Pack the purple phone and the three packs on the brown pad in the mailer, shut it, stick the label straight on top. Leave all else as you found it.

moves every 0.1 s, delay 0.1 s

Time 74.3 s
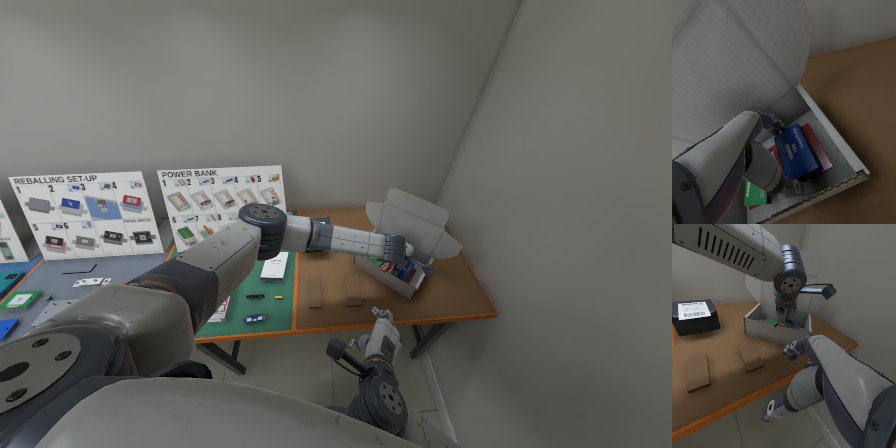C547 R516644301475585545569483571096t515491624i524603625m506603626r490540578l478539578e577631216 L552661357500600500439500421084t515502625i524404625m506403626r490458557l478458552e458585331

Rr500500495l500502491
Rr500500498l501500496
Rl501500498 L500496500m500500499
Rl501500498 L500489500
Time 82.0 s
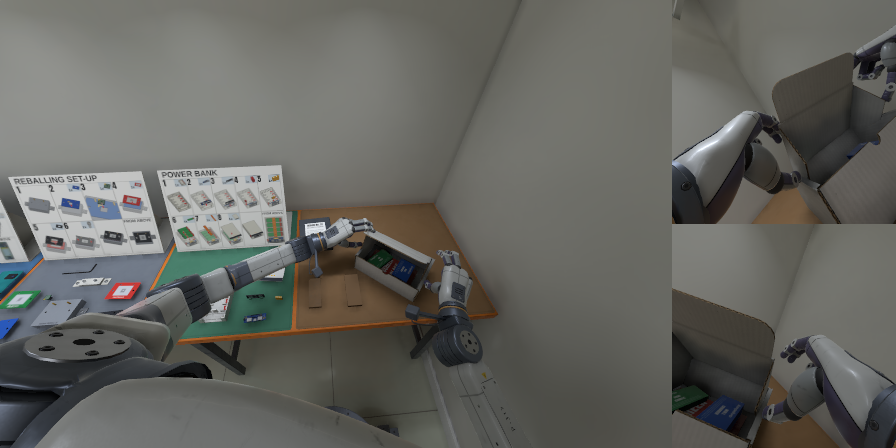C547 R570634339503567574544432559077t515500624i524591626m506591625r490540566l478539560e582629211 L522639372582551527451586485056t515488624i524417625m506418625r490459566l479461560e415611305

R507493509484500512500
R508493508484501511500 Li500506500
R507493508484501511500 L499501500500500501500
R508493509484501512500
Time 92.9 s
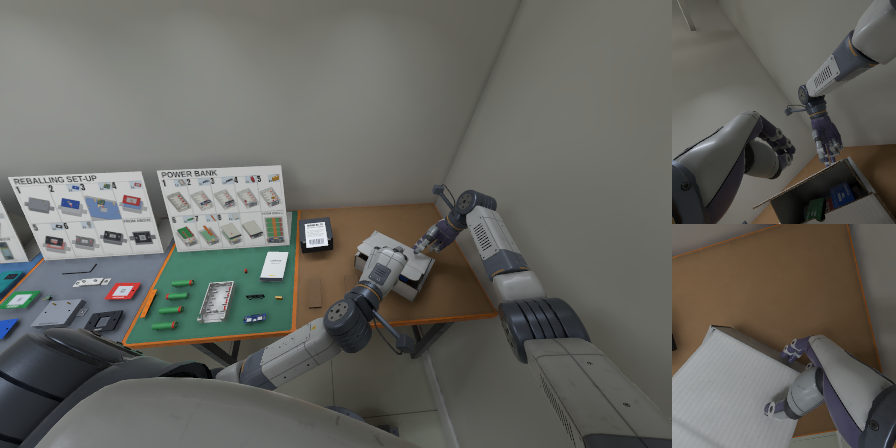C547 R566645363433564463535571561074t515502625i524591626m506592625r490540566l478539560e582595282 L537616329547561564465580451000t515457623i524449626m506450625r490459560l479460555e431634259

R500499499 L490520485510500493500e486498462
L495518492508500495500e491498479
L501515500505500496500e497499496
L505511508503500498500e502500506
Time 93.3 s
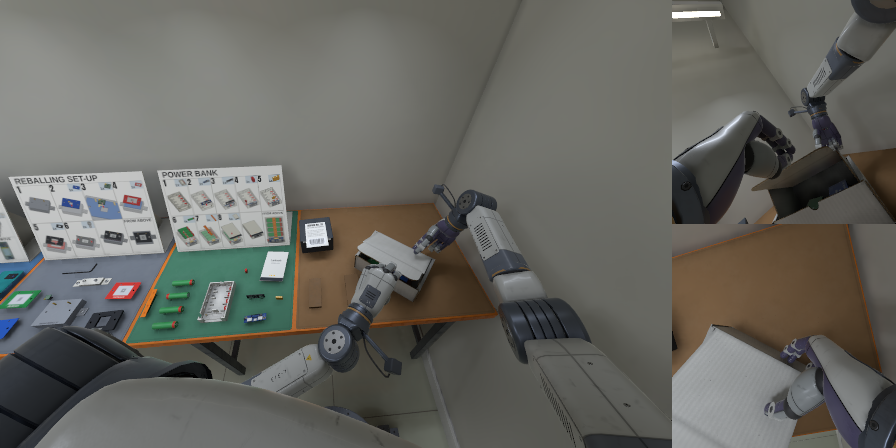C547 R566645363433564463535571561074t515502625i524591626m506592625r490540566l478539560e582595283 L534622326551550570471587460000t515457623i524449626m506450625r490459560l479460555e427633250

L507510510502501498500e505501508
L506508508501500499500e505501507
L504507505e504501506
L502508502e501500504
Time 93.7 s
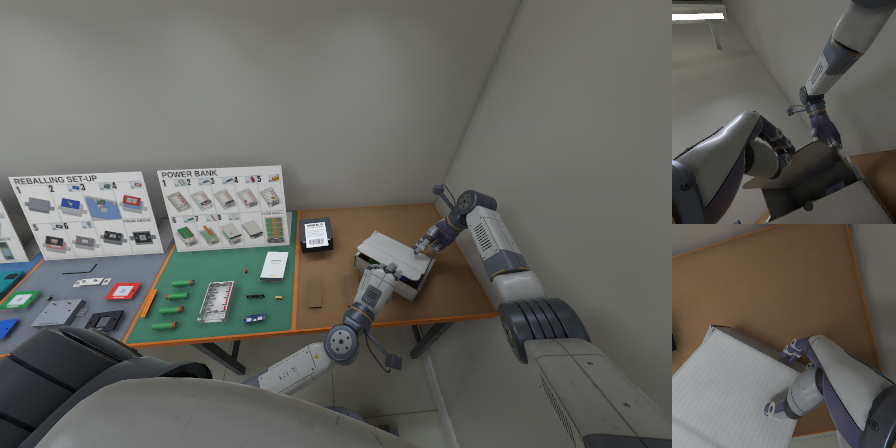C547 R566645363433564463535571561074t515502625i524591626m506592625r490540566l478539560e582595283 L537626329552547571472588462000t515457623i524449626m506450624r490459560l479460555e429634253

L501511501e499500503
L501513502501500500500e498500505
L502512504501500499500e498500507
L504511507502500499500i500504499e501500511
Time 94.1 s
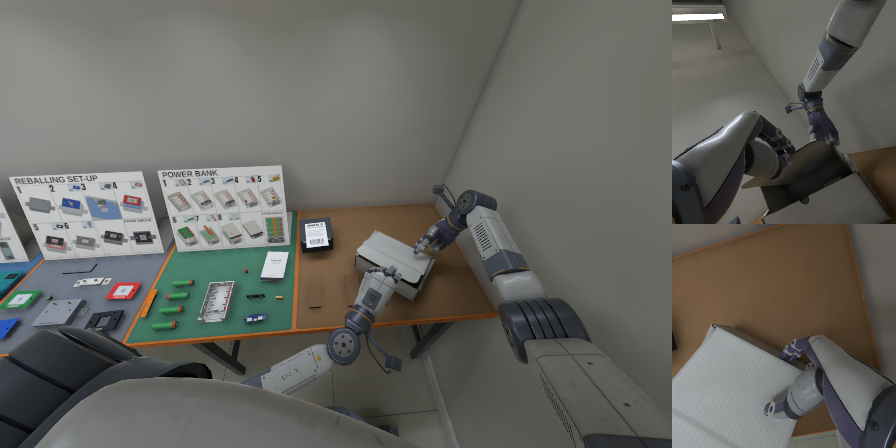C547 R566645363433565463535571561075t515502625i524591626m507593625r490540566l478539560e582595283 L537630329552546572473589463000t516458623i524450626m506452623r490459560l479460555e428634255

Rm500498501 L506509509502501499500i500505499e503500513
Rm499496501 L505507508t500495499i499506498m500499502r500500501l500500501
Rm499494501 Lm500498502r500500502
Ri499496500m499492500 L502503505500500500500l500500501
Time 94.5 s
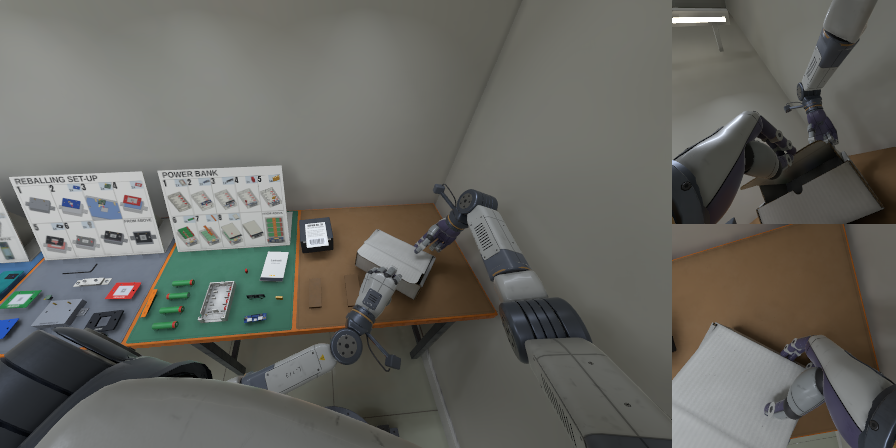C547 R566645364433565464536570561078t515502625i524594625m507596625r490540566l478539560e583595283 L538632331553544572474590465000t516459623i525452625m505454622r490459561l478460556e429634257

Rm499491500 Lt500494498l501500501
Ri499495500m499490500 Li498505498r500500501
Ri499495500m499490500
Ri499495500m499489500 Lt500493498
R497502498497500502500i499494500m499489500 L502503504
Rm499488500
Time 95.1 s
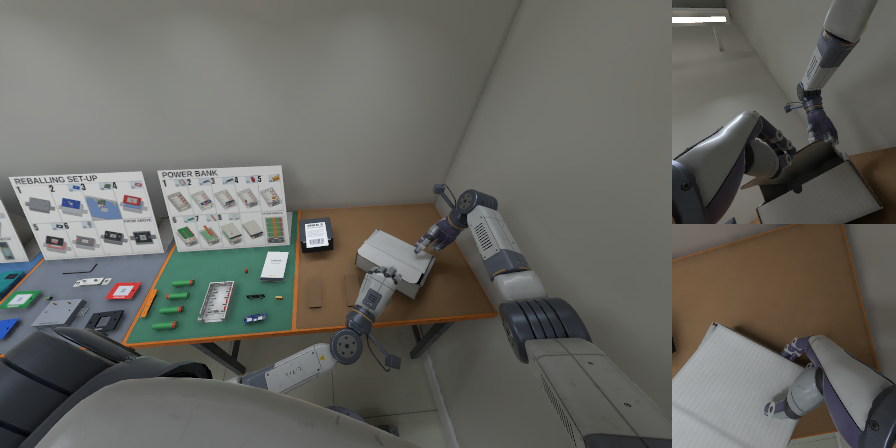C547 R566645364433565464536571561077t515502625i524593625m507595625r490540566l478539560e582595283 L538632331553544573474590465000t515458623i525452625m505454622r491459562l479460557e429634257

R497501497496499502500i499494501m499487500
hold
R497501497497499502500m499486500
R497501496497500502500i499493501m499485500
